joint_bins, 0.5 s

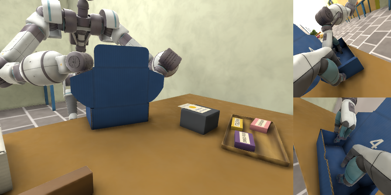R joints 63 32 -49 100 47 -64 4, 731 -43 24, 2 0 -100, 72 69 1, 17, tips 22 32 153, 23 83 155, 9 55 93. L joints 69 30 -42 81 86 -82 -65, 745 101 54, 1 -8 -100, 10 99 -8, 0, tips 21 -44 152, 25 -68 152, 9 -57 76. Torso joints 466. Base. Camera 1387 -275 276, -82 52 -24, 53 85 4

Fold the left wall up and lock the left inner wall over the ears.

128 128 128 128 128 128 128 65 128 128 128 128 128 128 128 128 128 127 129 130 129 130 128 128 0 128 125 127 128 131 127 128 128 128 129 128 128 128
